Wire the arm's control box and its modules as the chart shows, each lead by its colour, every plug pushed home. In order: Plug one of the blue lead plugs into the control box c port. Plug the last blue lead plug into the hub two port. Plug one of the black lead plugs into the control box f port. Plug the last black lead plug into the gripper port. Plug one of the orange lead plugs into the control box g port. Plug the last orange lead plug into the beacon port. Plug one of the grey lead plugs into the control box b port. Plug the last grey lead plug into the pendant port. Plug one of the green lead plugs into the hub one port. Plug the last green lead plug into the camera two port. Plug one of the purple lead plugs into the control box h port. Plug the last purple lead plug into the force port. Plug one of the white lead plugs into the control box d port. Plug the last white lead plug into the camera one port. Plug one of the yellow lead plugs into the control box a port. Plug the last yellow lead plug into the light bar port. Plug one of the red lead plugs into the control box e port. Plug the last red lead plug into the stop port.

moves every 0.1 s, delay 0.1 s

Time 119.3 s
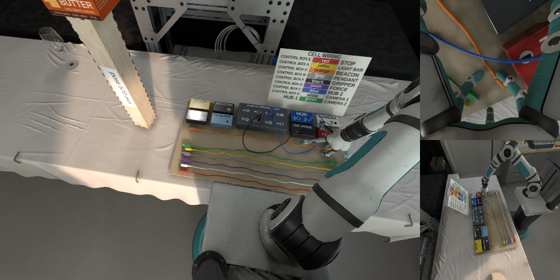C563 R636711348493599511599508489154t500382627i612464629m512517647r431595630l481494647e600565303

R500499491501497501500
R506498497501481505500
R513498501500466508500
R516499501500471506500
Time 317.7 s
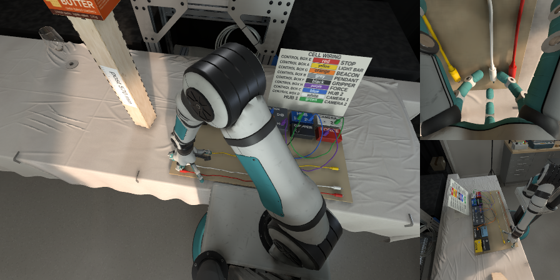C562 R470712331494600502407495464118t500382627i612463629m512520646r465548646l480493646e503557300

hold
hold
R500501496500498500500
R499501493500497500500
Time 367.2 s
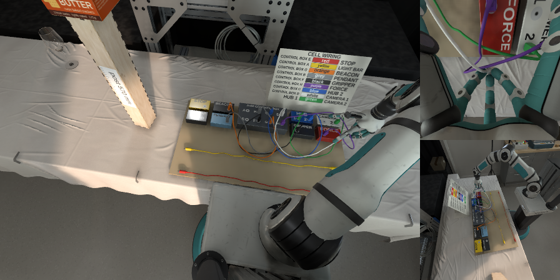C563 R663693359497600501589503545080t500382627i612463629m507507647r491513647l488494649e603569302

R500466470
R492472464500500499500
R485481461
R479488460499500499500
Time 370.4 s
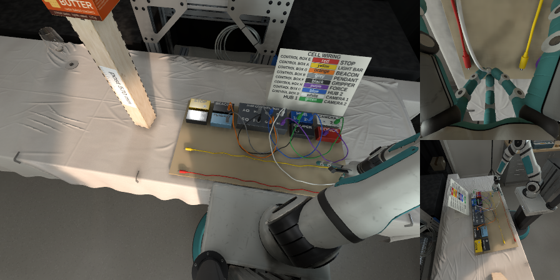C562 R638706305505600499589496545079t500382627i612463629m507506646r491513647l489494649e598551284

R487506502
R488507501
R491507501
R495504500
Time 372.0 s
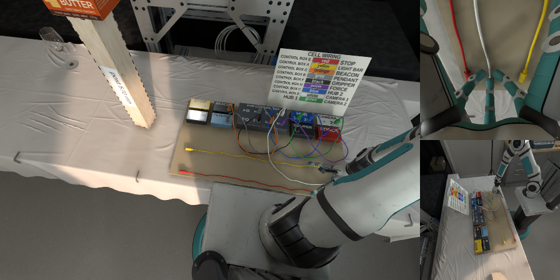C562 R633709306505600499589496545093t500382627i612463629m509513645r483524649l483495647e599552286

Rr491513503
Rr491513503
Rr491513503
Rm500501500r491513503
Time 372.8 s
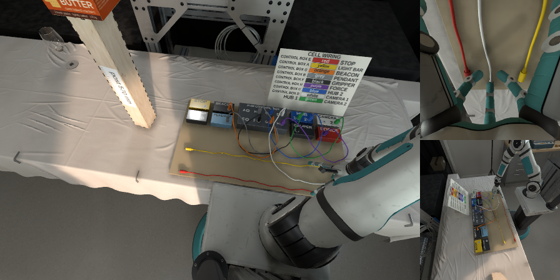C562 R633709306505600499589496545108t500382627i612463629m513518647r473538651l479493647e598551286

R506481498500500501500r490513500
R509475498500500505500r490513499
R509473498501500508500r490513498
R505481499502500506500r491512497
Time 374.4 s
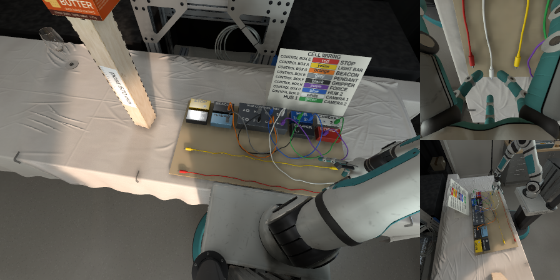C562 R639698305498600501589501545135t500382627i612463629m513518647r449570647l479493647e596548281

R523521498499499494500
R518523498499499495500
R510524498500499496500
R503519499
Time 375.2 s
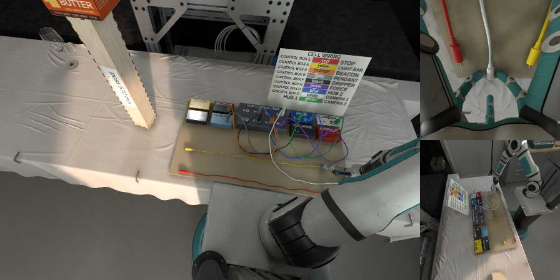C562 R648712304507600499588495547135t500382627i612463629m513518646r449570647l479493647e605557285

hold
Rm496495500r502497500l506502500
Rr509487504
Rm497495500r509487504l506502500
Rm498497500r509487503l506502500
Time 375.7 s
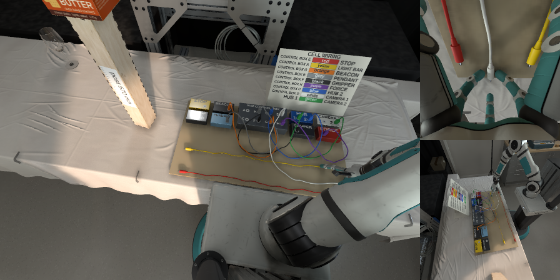C562 R648712304507600499588494547126t500382627i612463629m510514647r454563649l484495647e605557285

Rm499498500r510487502l506502500
Rr510487501l506502499
Rm498498500r510487500l506502499
Rm498497499r508489499l506502499
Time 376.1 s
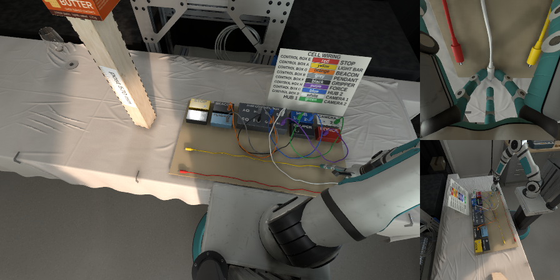C562 R648712304507600499588494547110t500382627i612463629m510513647r468545651l489496647e605557285

Rr506491499l506502499
Rr505493498l507503497
Rr504495498l508503496
Rr503496498l507503495
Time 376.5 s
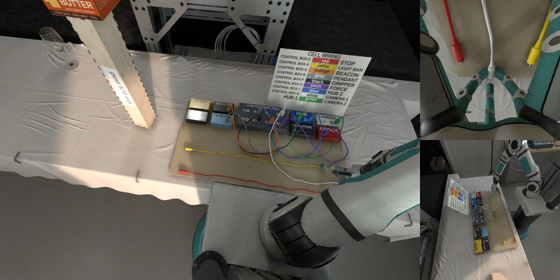C562 R648712304507600499588494547103t500382627i612463629m510513648r474536650l490497648e605557285

Rr503496498l504503497
Rm495495499r502497498l501503497
Rm494496499l500503498
Rm494496499
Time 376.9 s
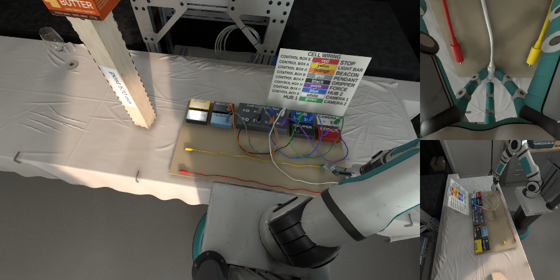C562 R648712304507600499588494547098t500382627i612463629m509511648r477531647l489496647e605557285

Rm493496499l503504497
Rm492496498l507505496
Rm490494496l510505495
Rm489492493l509504496
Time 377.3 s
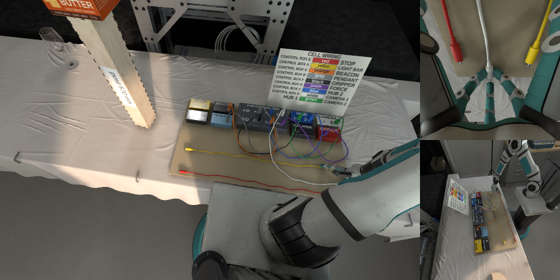C562 R648711305507600499588494546097t500382627i612463629m508510649r478531647l488497647e605557285

Rm489494494l509503497
Rm490495494
Rl510504495
Rl513505493
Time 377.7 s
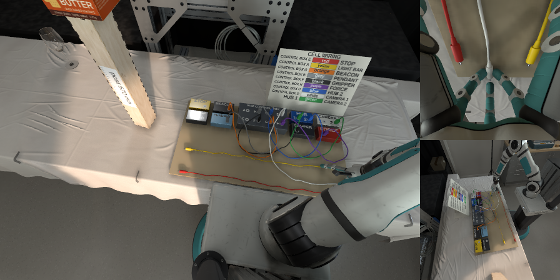C562 R648712304507600499588494547097t500382627i612463629m507510648r478531647l488496649e605557285

Rl513505492
Rm491494494
Rm490490492l513505492
Rm491489492l513505492
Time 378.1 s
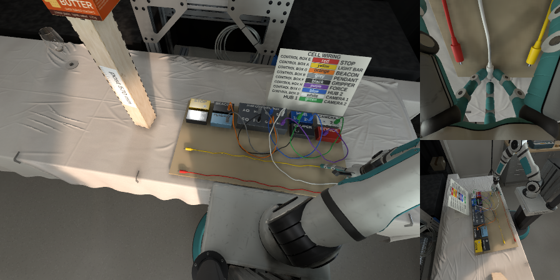C562 R648712304507600499588494547097t500382627i612463629m508511648r478531647l489496648e605557285

hold
Rm490490493
Rl512506493
hold
Rm490491493
hold
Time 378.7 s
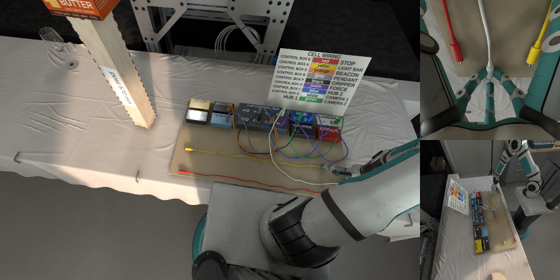C562 R648712304507600499588494547097t500382627i612463629m508510648r478531647l489495648e605557285

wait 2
R497487500500499500500
R495472501500498500500
R494453503500497500500
R491441503500497501500
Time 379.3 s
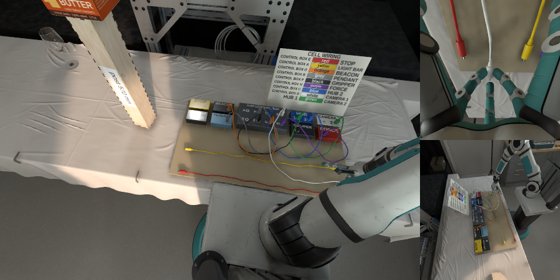C562 R647704305507600499587494548097t500382627i612463629m508510648r477531647l489494648e601553283

R490436504500496500500
R485439505500493500500
R472450512500487501500
R458465519500480502500
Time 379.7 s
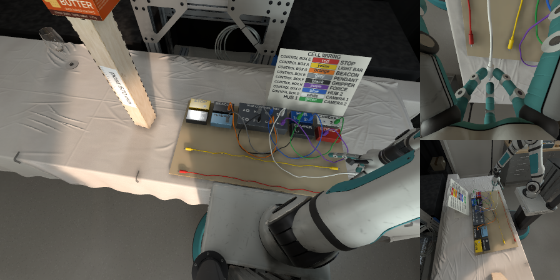C562 R641678307508600500583494556097t500382627i612463629m508510648r477531647l490494648e584539275

R447482524499476502500
R443494525499473501500
R442499526500472501500
R442500526500472502500
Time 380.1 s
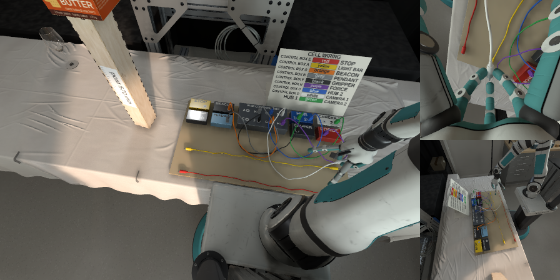C562 R619672317506600501558495582097t500382627i612463629m508510648r477531647l490494648e568532271

R441500527500472502500
R442500527500472502500
R442500526500472502500
R442500527500472502500
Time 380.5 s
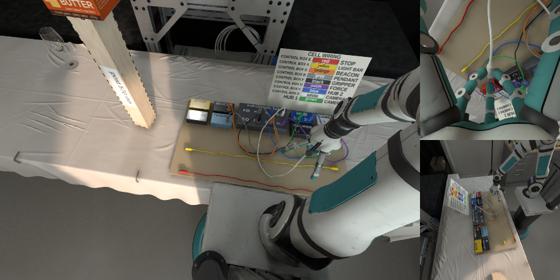C562 R592672330504600502516497599097t500382627i612463629m508510648r477531647l490494648e558531272

R442500527499472502500
R442500527499472502500
R442500527500472502500
R442500528500472502500
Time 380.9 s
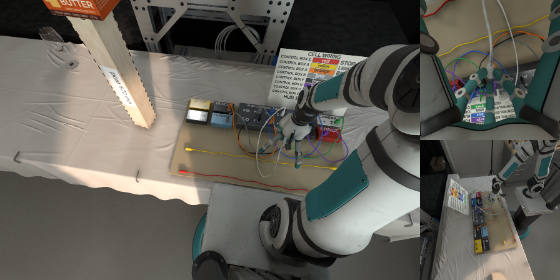C562 R567672342502600502475499597097t500382627i612463629m508510648r477531647l490494648e553531276

R442500528499472501500
R442500528499472501500
R443500528500472502500
R443500527500472502500
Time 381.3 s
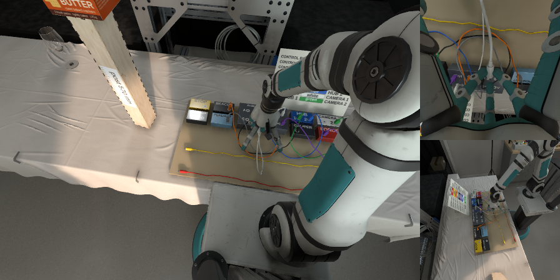C562 R546672352501600501443500582097t500382627i612463629m508510648r477531647l490494648e548533282

R442499527499472501500
R442499528499472501500
R443500528500473501500
R443500528500473501500
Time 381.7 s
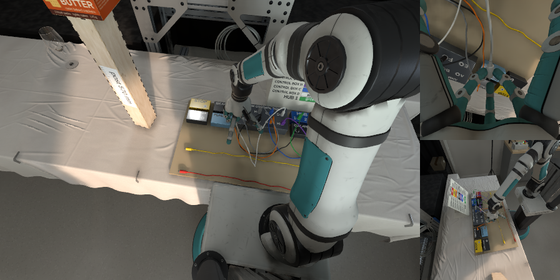C563 R519672366501600499412501548097t500382627i612463629m508510648r477531647l490494648e538539294

R442499528500472500500
R442499528500472500500
R443499527499473500500
R444500527499473500500
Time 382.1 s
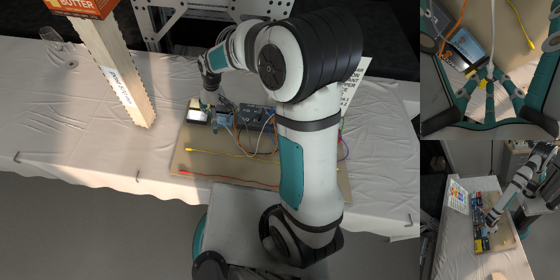C563 R494672378502600498400502509097t500382627i612463629m508510648r477531647l490494648e526548304

R444503527500473500500
R444508526501473501500
R450521524500476501500
R459536520500480500500
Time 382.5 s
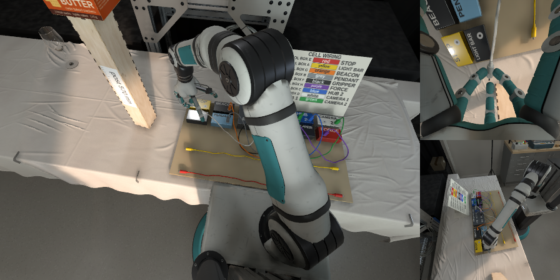C563 R473674388503600499403503474097t500382627i612463629m508510648r477531647l490494648e517558311

R475549514501485500500
R490554508501490501500
R503544502501495501500
R510529499
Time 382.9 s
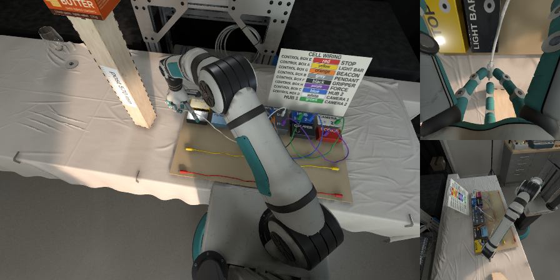C563 R464697394504600499411503455097t500382627i612463629m508510648r477531647l490494648e507579321

R509516498
R504511498
R500507499
R499505499
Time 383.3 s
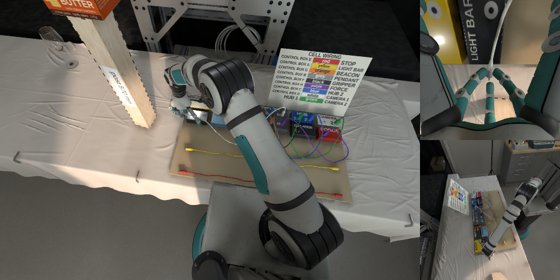C563 R466703394504600499411503455097t500382627i612463629m508510648r477531647l490494648e507581323

R500505499
R500505499
R501505499
R502505498
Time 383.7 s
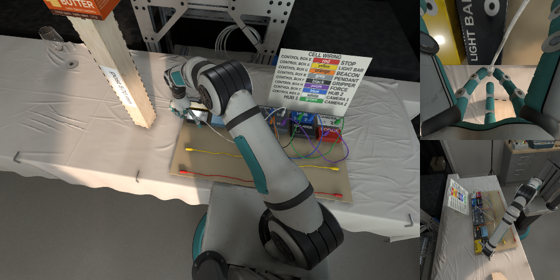C563 R465705394504600499411503455097t500382627i612463629m508510648r477531647l490494647e506582323

hold
hold
hold
hold
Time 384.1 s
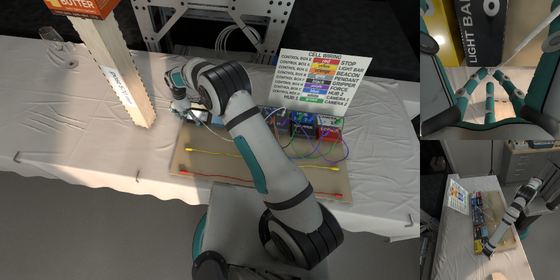C563 R465706394504600499411503455097t500382627i612463629m506512648r477531647l490494647e506583323

hold
Rr504495501
hold
Rm491489492r504495501
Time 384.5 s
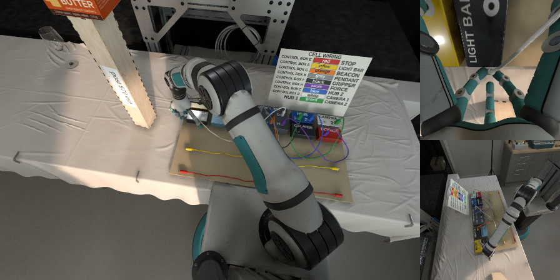C563 R465706394504600499411503455095t500382627i612463629m506512648r480528648l490494647e506583323

Rr504495501
Rr504495501
Rr504494501
Rr504493499
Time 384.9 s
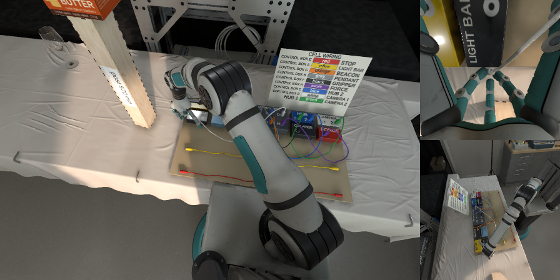C563 R465706394504600499411503455091t500382627i612463629m506512648r483523649l490494647e506583323

hold
hold
Rr504494498
Rr504495499
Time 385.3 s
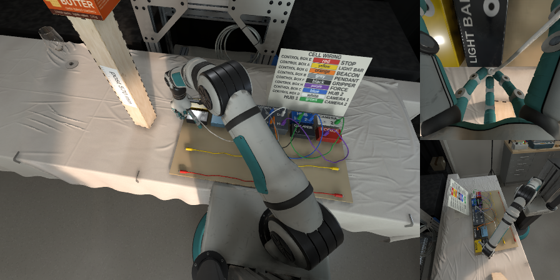C563 R465706394504600499411503455086t500382627i612463629m506512648r487518648l490494647e506583323

hold
Rm491489492
Rr503497498
Rr504496498
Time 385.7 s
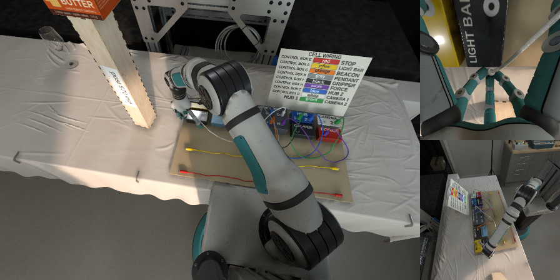C563 R465706394504600499411503455084t500382627i612463629m506512648r489514647l490493647e506583323

hold
hold
hold
R502500499
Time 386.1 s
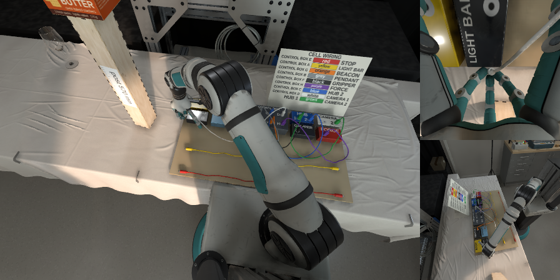C563 R465706394504600499411503455083t500382627i612463629m506512648r490513647l491493647e506583323

R503502499
R505502498
R506501498
Rr499501500
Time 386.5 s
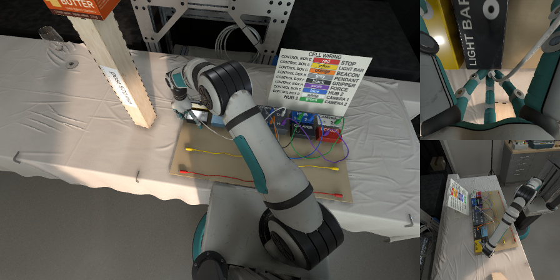C563 R466707393504600499411503455082t500382627i612463629m505513648r491512647l491493647e507583323

R503498499
R500496499r499501499
R497494500
R497495500
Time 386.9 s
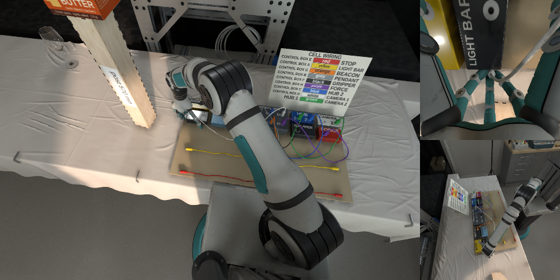C563 R466706393504600499411503455084t500382627i612463629m505514648r490514646l491494647e507582323

Rr501500500
hold
hold
hold
R500489499
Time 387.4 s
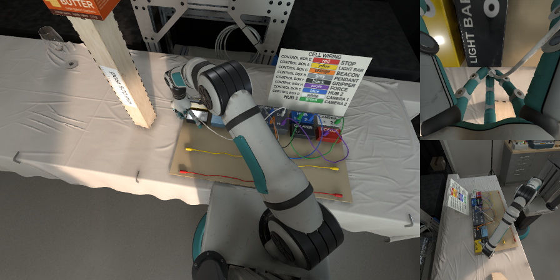C563 R465705394504600499411503455083t500382627i612463629m505513648r490514646l491493647e506583323

R501477499
R504463499
R509454499500501500500
R515445498500502500500
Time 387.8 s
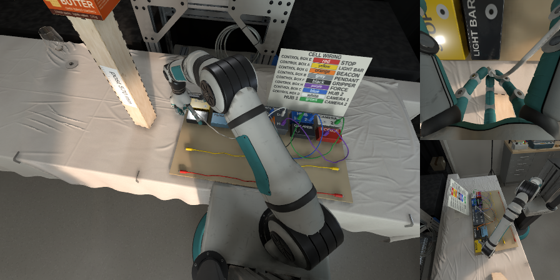C563 R466695394503600500411503455083t500382627i612463629m505513648r490514646l491493647e508577321

R522442498500503499500
R537453498499504499500
R552469497499505498500
R562485497499507498500
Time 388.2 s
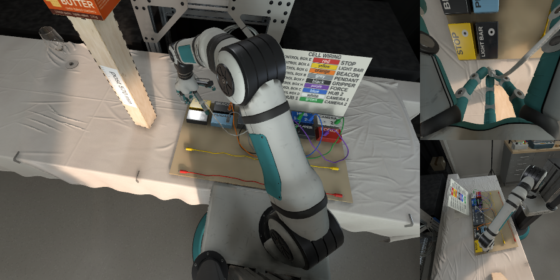C563 R482673393505600499408504461083t500382627i612463629m505513648r490514646l491493647e519559314

R565494496499508498500
R566499496499507498500
R566499496499507498500
R565499496499507498500
